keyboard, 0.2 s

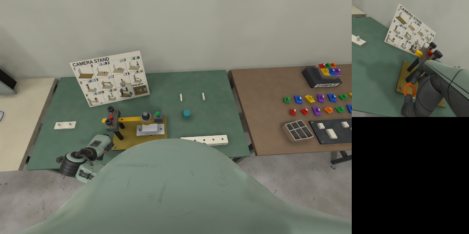R -368 819 262, -1 100 1, 19 -1 98, 19, tips 22 29 129, 23 81 130, 8 54 75, -13 51 68. Base. Camera 942, 0 87 49, 100 0 0

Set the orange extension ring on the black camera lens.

> d33 r30 w5 x15
